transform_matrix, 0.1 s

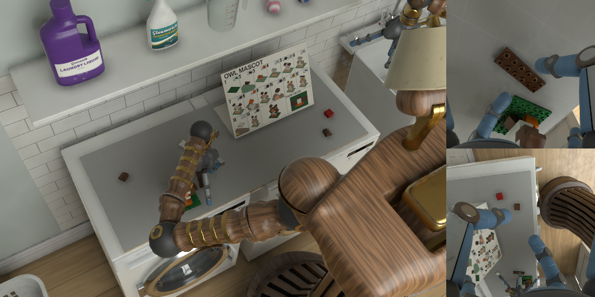R 474 -476 439, 0 0 -100, -62 79 0, 44, tips 0 -32 179, 143 0 160, 0 32 179, -145 0 158. L 578 258 44, 0 0 -100, -28 -96 0, 55, tips 0 41 172, 146 0 157, 0 -34 164, -146 0 157. Base. Camera -266 742 1674, 46 -32 -83, -50 -86 5
right matrix: -0.787 -0.618 -0.002 0.474 -0.618 0.787 0.002 -0.476 0.000 0.003 -1.000 0.439; gripper: 0.044; thumb: 0.000 -0.032 0.179; index: 0.143 0.000 0.160; middle: 0.000 0.032 0.179; ring: -0.145 0.000 0.158
left matrix: 0.960 -0.282 -0.001 0.578 -0.282 -0.960 -0.003 0.258 0.000 0.003 -1.000 0.044; gripper: 0.055; thumb: 0.000 0.041 0.172; index: 0.146 0.000 0.157; middle: 0.000 -0.034 0.164; ring: -0.146 0.000 0.157
base: 0.000 0.000 0.000

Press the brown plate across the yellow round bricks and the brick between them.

right index: 0.147 0.000 0.157; ring: -0.147 0.000 0.158
left gripper: 0.044; thumb: 0.000 0.031 0.166; index: 0.145 0.000 0.157; middle: 0.000 -0.031 0.161; ring: -0.145 0.000 0.158
